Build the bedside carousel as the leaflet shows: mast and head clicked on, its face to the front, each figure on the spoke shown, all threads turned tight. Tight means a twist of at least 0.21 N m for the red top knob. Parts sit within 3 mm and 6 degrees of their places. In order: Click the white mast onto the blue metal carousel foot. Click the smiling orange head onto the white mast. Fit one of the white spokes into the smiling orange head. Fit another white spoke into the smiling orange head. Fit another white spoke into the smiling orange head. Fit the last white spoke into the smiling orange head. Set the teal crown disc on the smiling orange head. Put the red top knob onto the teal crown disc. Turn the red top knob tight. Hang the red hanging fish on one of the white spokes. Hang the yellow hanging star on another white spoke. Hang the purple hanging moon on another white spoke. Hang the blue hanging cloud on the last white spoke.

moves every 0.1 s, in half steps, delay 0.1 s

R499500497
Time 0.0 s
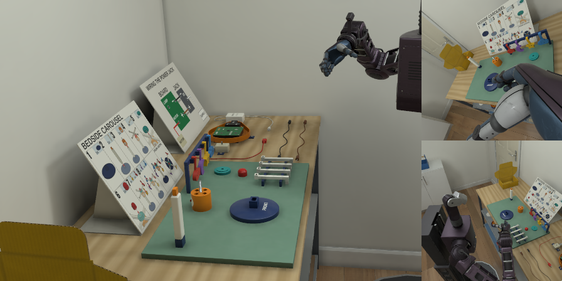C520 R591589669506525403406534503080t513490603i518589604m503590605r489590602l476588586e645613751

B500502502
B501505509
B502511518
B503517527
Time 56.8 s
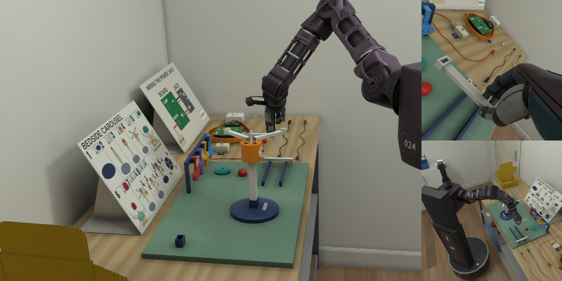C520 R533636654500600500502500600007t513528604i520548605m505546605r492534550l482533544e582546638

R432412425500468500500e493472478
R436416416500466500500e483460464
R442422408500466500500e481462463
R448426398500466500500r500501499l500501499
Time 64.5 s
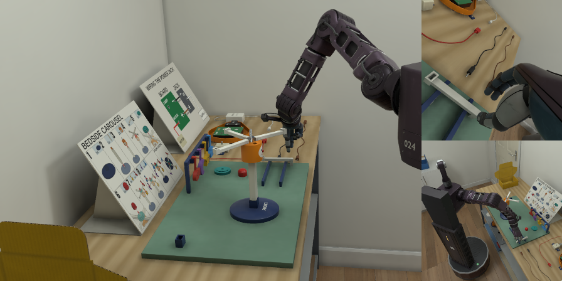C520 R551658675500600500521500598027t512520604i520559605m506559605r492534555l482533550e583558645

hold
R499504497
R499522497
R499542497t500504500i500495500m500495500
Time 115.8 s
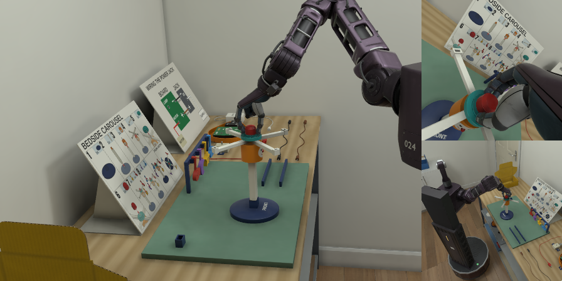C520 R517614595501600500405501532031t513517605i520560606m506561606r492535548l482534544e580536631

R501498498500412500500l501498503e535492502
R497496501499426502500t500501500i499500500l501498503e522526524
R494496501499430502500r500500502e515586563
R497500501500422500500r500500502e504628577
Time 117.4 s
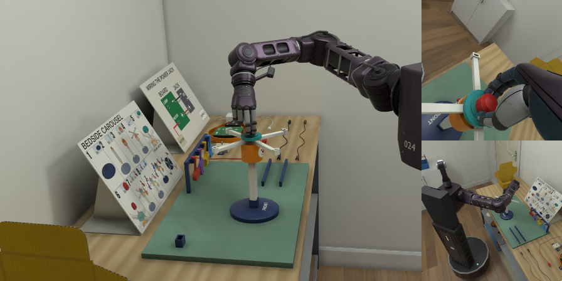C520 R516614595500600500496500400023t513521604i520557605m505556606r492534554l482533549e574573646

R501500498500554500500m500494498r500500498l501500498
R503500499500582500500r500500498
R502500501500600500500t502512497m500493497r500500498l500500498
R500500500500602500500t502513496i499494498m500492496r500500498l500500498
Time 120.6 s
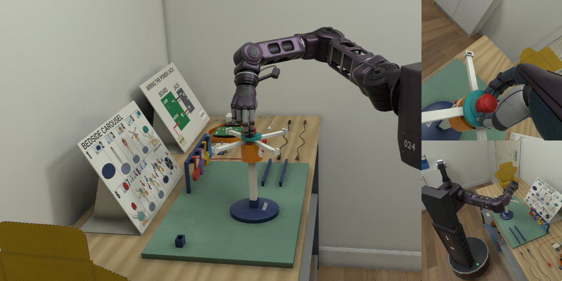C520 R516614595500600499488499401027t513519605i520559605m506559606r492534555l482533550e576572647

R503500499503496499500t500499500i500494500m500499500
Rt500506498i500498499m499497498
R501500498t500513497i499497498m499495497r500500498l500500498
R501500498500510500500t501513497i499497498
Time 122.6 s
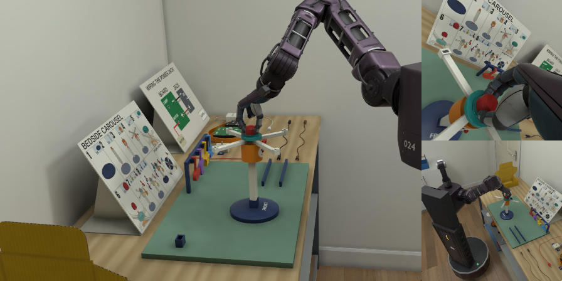C520 R516614595500600500425500566022t513522604i520556605m506557605r492535547l482535543e571536626

R501500498497474501500t501499500i500501500m500501500e519504518
R503498499498430499500t501497500i500503500m500503500
R503498499500404500500t500496500i500505500m500505500e576522556
R503500499500392500500t499495500i500506500m500506500r500500502l500499503
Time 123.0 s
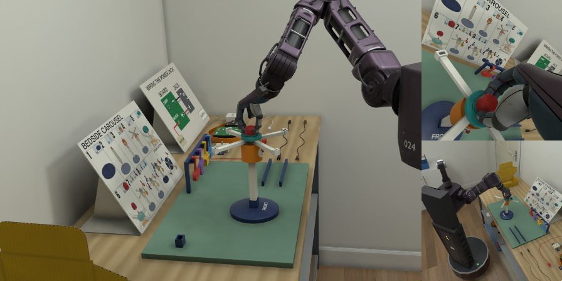C520 R516614595501600499419501558025t514520604i520557605m505558605r492535547l482535543e573535627

R504502498500388500500t499495500r500499503e570504525
R502500497500402500500t499498501m500502500r500498504l500498505
R499498497501424503500r500499505e523490498
R496498499501436503500t500501500l500500502e515536532
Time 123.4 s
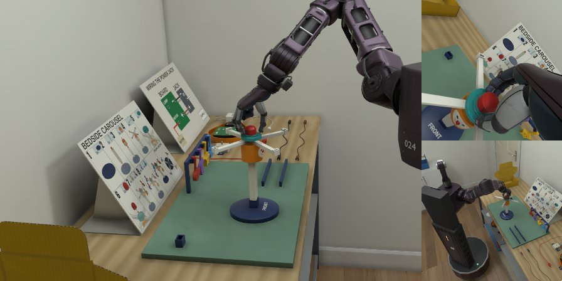C520 R517614595501600500401501487037t513514604i520563605m505564606r492534551l482534546e587536633

R496498502501434503500r500501503l501500501e514598569
R500500500500420500500r500500502l501500501
R502500497501408498500l500500501
R500500493501398498500l500500501
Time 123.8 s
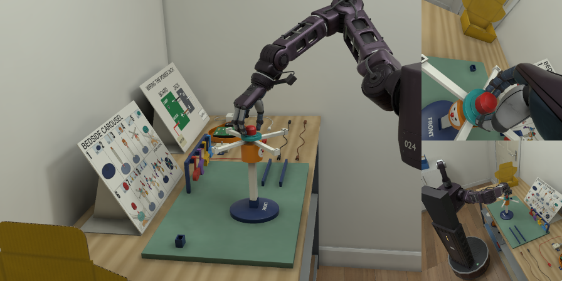C520 R516614596500600500419500441036t513515604i520563605m505564606r492534555l482533549e589552643

R500500493500394500500t500505500i500496501m500495500l500500501
R501500496500406500500
R501500498502426501500t500505500i500495500m500494500
R501502498503458499500t500504500i500493500m500494500
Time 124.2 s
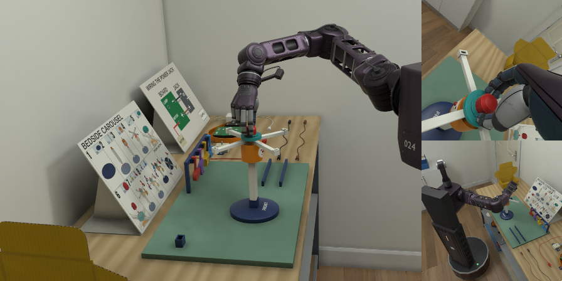C520 R516614595500600499477499403029t513519604i520561606m505560606r492534555l482533550e579570647

R501500498503484499500t500504500i500494500m500494500
Rt500501500i500499500m500499500
Rt500507498i499498498m500497498r500500499
Rt500513497i499495498m500495497r500500498l500500498
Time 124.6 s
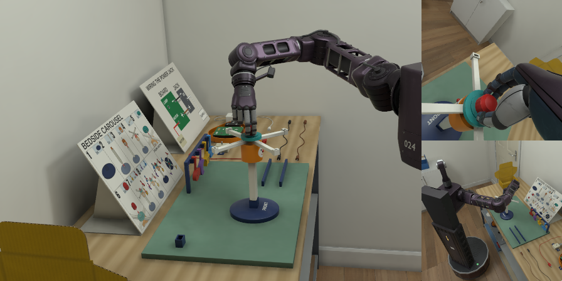C520 R516614595500600500496500400024t513520605i521557606m505557606r492534555l482533550e574573646

R501500498500512500500t501516496i499493498m500492497r500500497l501500498
R501500498500534500500l501500498
R501500498500562500500i499493498m499491497r500500498l501500498
R501500498500588500500r500500498l500500498
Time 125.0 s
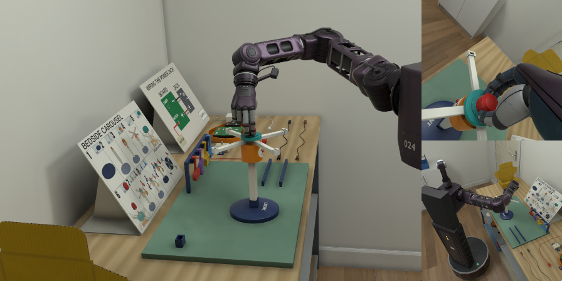C520 R516614595500600500485500401022t513522604i520556605m506557605r492533553l483533548e577571647

R501500498500600500500r500500498l500500498
R501500498500596500500
R500500500500590500500r499500498l500500498
R501500498500582500500
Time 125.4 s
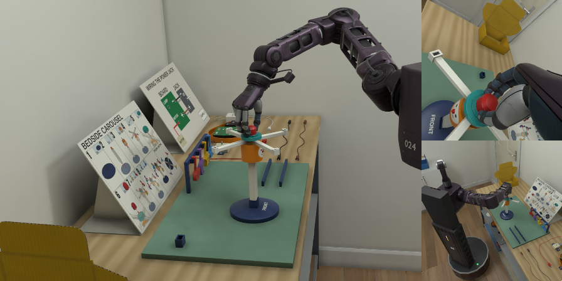C520 R516614596501600500423501436022t513522604i521556605m505557605r492533550l482533546e588557645

R503500495500574500500e497422455
R503502495500572500500r500501499l500501499e489486491
R499502497500584500500e473524511
R498500499501600503500
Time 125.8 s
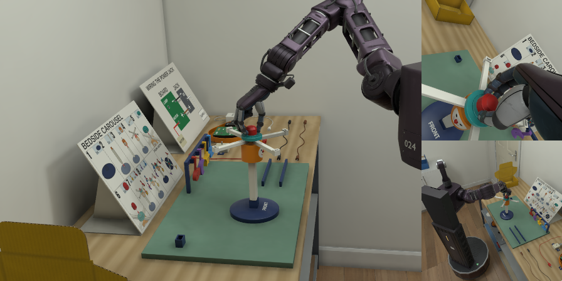C520 R517614595501600500401501486022t512522604i520556605m505557605r492534549l482534544e588543638

R498500499502610501500e425490471
R500500500502612501500r500501499l500501499e417442427
R499500497502598501500e426422402
R501500496502578501500t501513497m500493498
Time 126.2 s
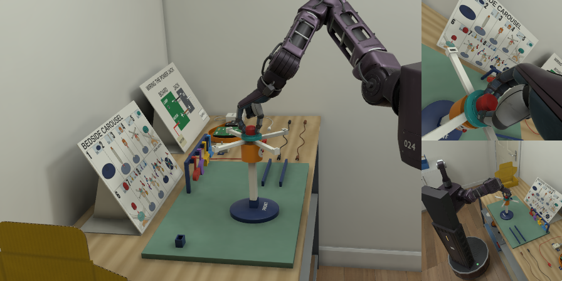C520 R517614596500600500419500558022t513522604i521556605m505556605r492535548l482535543e575540632

R501500498500530500500t500506499i499497500m500497499
R500500500500478500500t500499500i500501500m500501500r500499501l500499501e517504514
R503498499500434500500t501497500i500503500m500502500
R503498499500406500500t500496500i500505500m500505500e573520556
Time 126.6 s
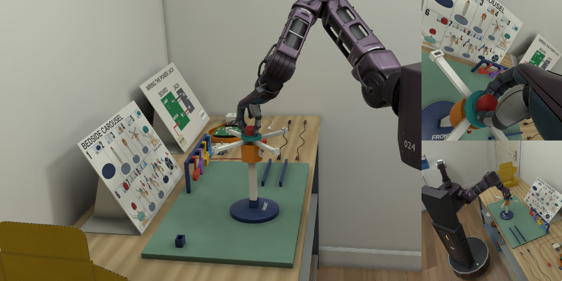C520 R516614595500600500425500566024t513520605i520557605m505557605r492534548l482534543e570534624

R503500499500392500500t499494500i500506500m500506500r500500502l500500501
R504500498500388500500t499496500r500500503
R502498497500402500500r500499503l501499504e549486502
R499496497499422502500r500499503e527490496
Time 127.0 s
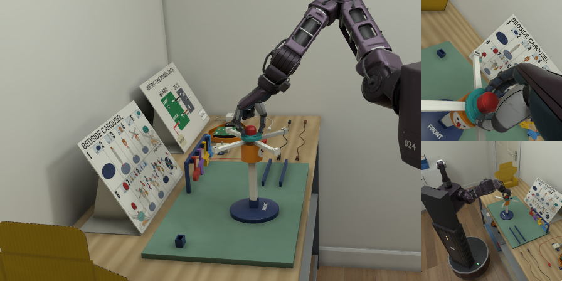C520 R517614595501600500400501496036t513515605i520563605m505563606r492534551l481534545e585537633

R496496499499434502500r500500502l500500503e516534530
R496498502501434503500m501500500r500500502l500500501e514596569
R499502502500422500500t500501500l500500501
R502502497501410498500r500500502l500500501
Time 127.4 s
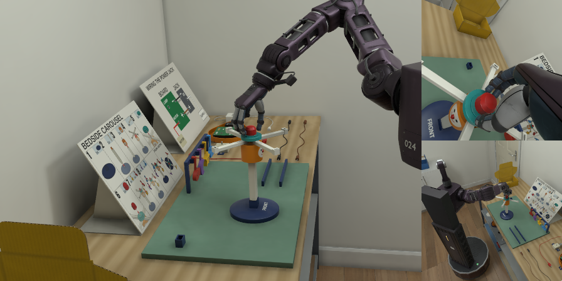C520 R516614596500600500411500455036t513514605i520563605m505564606r492533553l482533548e590544639

R501500491501400498500l500500501
R500498493502392501500t500504500i499497500m500496500r500501501l500500501
R501498496502404501500t500506500i499495500m500494500
R501500498500424500500m500494500
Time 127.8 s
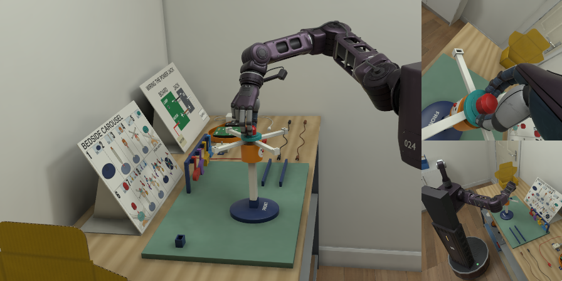C520 R517614595500600499469499405032t513517605i520562605m506562606r492534555l482533549e582567647

R501500498501454498500t500505500i500496500m500494500
Rt499500500i500496501m500499500
R501500498503496499500i500496500
Rt499503499i500499500m500498499
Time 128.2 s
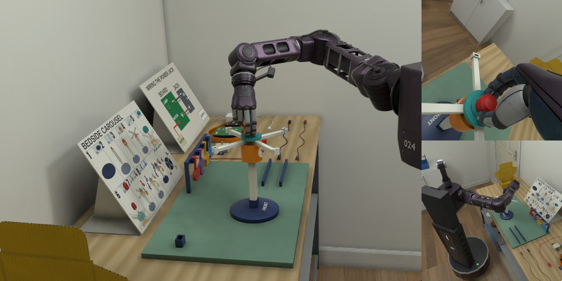C520 R517614595500600499496499400025t513519605i520557606m506558606r492534555l482533550e575573646

Rt501509498i500498499m499494498r500500499
Rt501513497i499496499m499493498r500500497l501500498
R501500498500506500500t501515496i499493498m500492497
R501498498500518500500t501516496i499493498m500491497r500500498
R501498498500532500500i499493498r500500498l500500498
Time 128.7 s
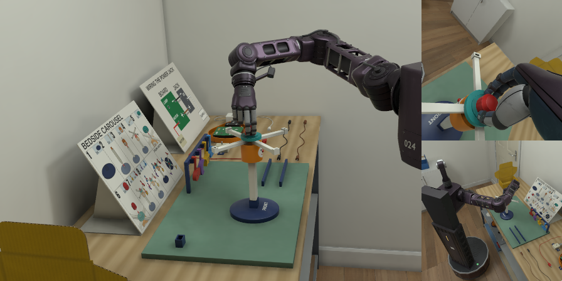C520 R517614595500600500495500400022t513522604i520556605m505557605r492534553l482533548e575572646

R499498497500548500500t502516496m499490497r500500498
R501498498502558501500t502517495i499493498r500500498l500500498
R501500498502560501500r500500498l500501498
R501500498500560500500t502519494i499491498m500489496r500500498
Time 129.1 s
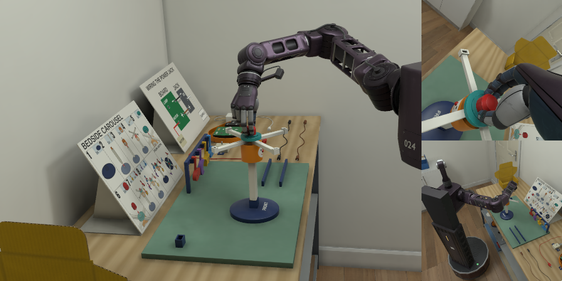C520 R517614595500600500464500407022t513522604i520556605m505557606r492534551l482533546e581568647

R501498498499562502500t502521493i499490497m500488495r500501498l500501498
R501498498499562502500
R500500500500562500500
R500498500500560500500r499501499l500501499
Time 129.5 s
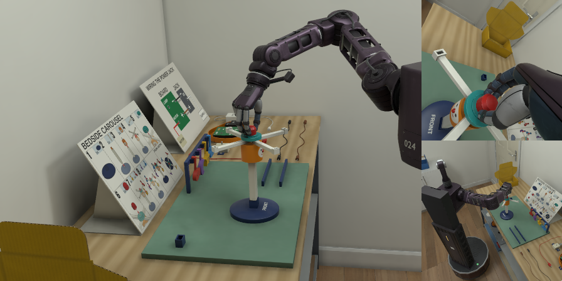C520 R517614595500600500428500431021t513522604i520555605m505557606r492535548l482535544e588557645

R501498498500560500500
R499500497500562500500
R501500498500560500500
R501498498500560500500
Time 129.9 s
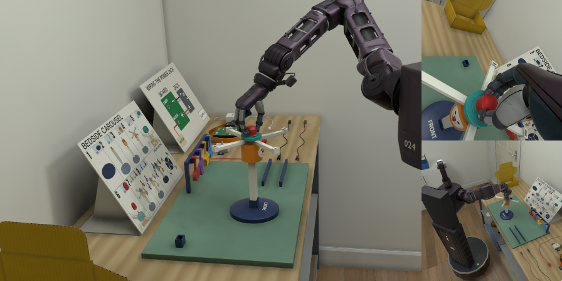C520 R517614595500600500405500468021t513522604i520555605m505557605r491535547l482536543e589541636

R501498498500562500500
R501498498500562500500
R501498498500562500500
R501500498500562500500
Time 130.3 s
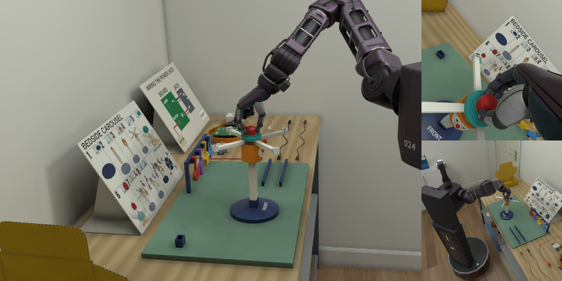C520 R517614595500600500401500510021t513522604i520555605m505557605r491535547l482536543e584540635

R501498498500562500500
R501498498500562500500e451488469
R501498498500562500500e454466447
R501498498500558500500e460460442
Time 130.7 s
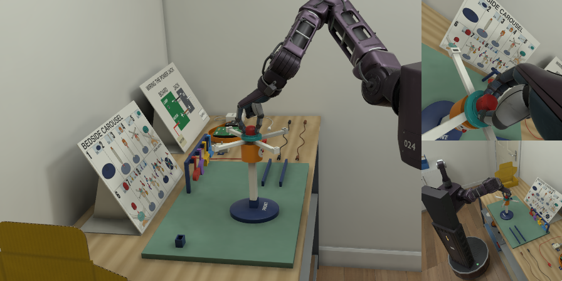C520 R516614595500600500415500552021t513522604i520555605m505557605r491535547l482536543e575539631

R502498497500546500500
Rt501513497i499494499m500493498
R503498499500486500500t501502500i500499500m500498500
R503498499500448500500t501498500i500502500m500501500
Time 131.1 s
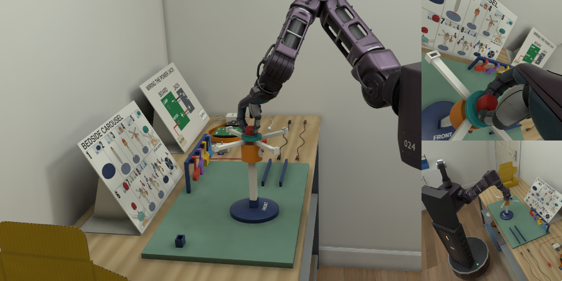C520 R516614595500600500435500576021t512522604i520555605m505557606r491535547l482536543e568533622

R503500499500414500500t500497500i500504500m500504500e567522555
R501500498500396500500t499493499i500507499m500507499r500500501l500499501
R502500497500388500500i500506500r500499504l500500502
R501500498500394500500t499496500r500499503l500499503e559494513
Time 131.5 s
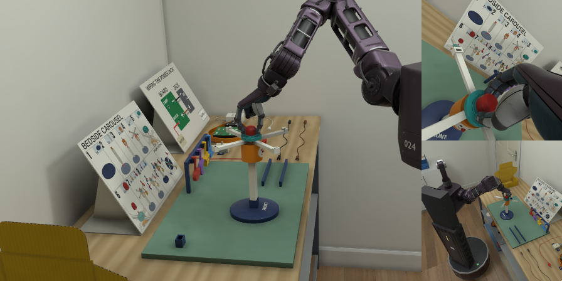C520 R517614595501600500406501533030t514518605i520560605m505561606r491535548l482535543e580537631

R501498498501412503500t499499500m500501500r500499506l501498505e536486497
R498496499501428503500e521520519
R497498501499434502500t500501500l500500502e516578559
R497500501500424500500l500500501e505622575
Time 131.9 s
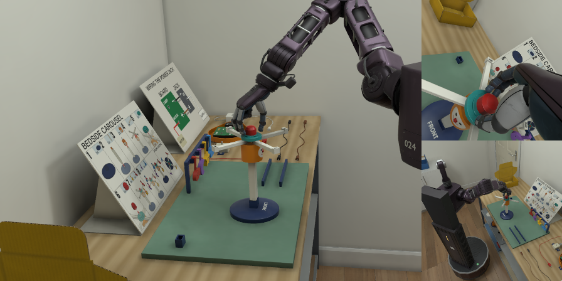C520 R517614595500600500405500469037t513514604i520564605m505564605r491534554l482533548e589538634

R499502497501412498500m500499500r500500501l500500501
R501500496503402499500
R500500493502394501500
R502500494500400500500t500505500i500495500m500495500
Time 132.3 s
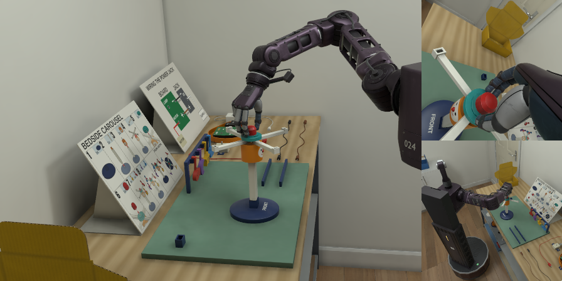C520 R516614596500600500439500421036t513515604i520564605m505564605r491534555l482533549e587561646

R499500497500416500500
R500500500503444499500i500495500m500495500
R501500498503474499500t500504500i500494500m500495500
Ri500495500m500495500
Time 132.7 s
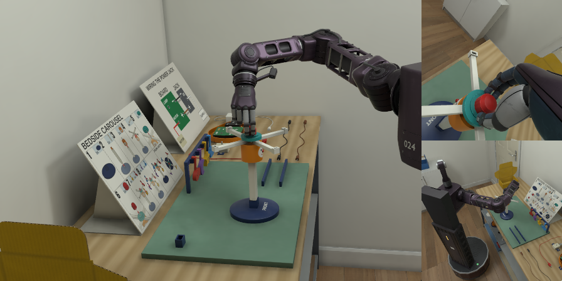C520 R516614595500600499493499400027t513519604i520559605m505559605r491534555l482533550e575573646

R503500499t500499500i499499500m500495500
Rt500505499i499497499m500498499
R500500500500502500500t501514497i499494498m500495498r500500498l501500499
R500500500500514500500t502521494i499490497m499492496l501500498
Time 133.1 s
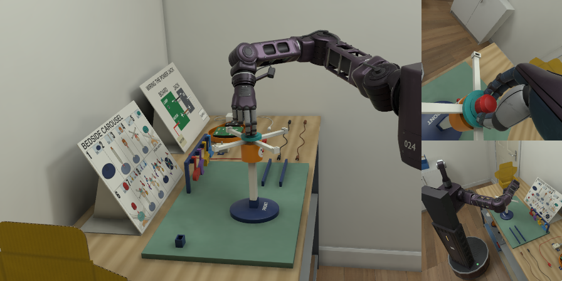C520 R516614595500600500496500400025t513519605i520556606m505556606r491534555l482533550e574573646

R501500498500528500500t502521494i499490497m499491496r500500497
R501500498501544498500t502521494i498489497m499489496l500500498
R501500498500556500500r500500498l500500498
R501498498502560501500t505520494m500489496r500500498
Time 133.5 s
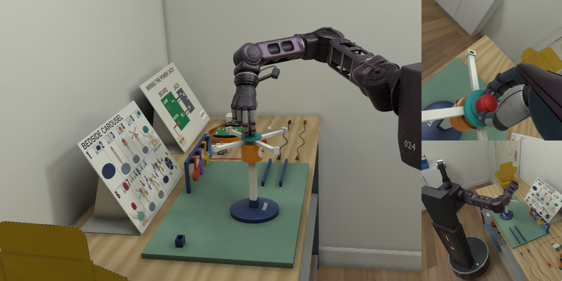C520 R516614595500600500478500402022t511521604i521555605m505556605r491534553l482533547e578570647

R501500498500560500500r500500498l500501498
R498500499500562500500
R501498498500562500500t507520494i498489497r500500498l500501498
R501498498500562500500
